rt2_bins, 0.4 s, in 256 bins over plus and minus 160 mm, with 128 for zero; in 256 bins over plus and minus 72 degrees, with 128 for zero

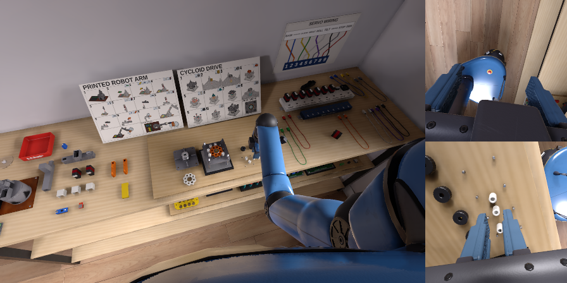R 510 -332 925, 0 0 -100, -98 22 0, 22. L 102 548 1012, 0 1 -100, 100 -8 0, 94. Base. Head -15 57. Camera 98 -18 1758, 53 -14 -84, -26 -97 0

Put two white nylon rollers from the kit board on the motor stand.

0 127 123 120 129 129 131 196 128 128 128 128 128 128 0 128 128 128 128 128
